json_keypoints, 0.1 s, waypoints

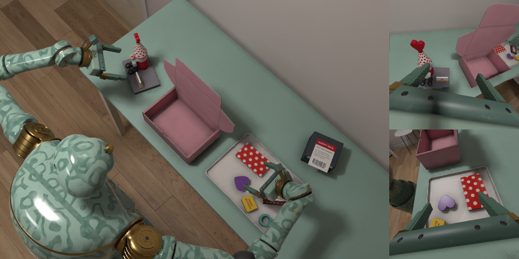R 555 -347 94, 1 73 -68, 100 -3 -2, 110. L 506 289 237, 67 -47 -58, -58 -81 -1, 110. Base. Camera 122 -410 1439, 29 25 -93, 67 -75 1
{"right": {"points": [554.1, -435.0, 175.8, 490.4, -345.4, 95.0, 620.3, -349.4, 92.7]}, "left": {"points": [425.7, 345.9, 306.4, 467.9, 236.6, 236.6, 543.7, 342.1, 238.0]}, "base": [0.0, 0.0, 0.000]}

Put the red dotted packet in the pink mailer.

{"right": {"points": [555.7, -435.4, 172.8, 491.3, -345.3, 93.0, 621.2, -349.1, 89.9]}, "left": {"points": [429.2, 346.9, 304.1, 470.5, 236.5, 235.2, 546.9, 341.7, 235.2]}, "base": [-0.1, 0.0, 0.000]}
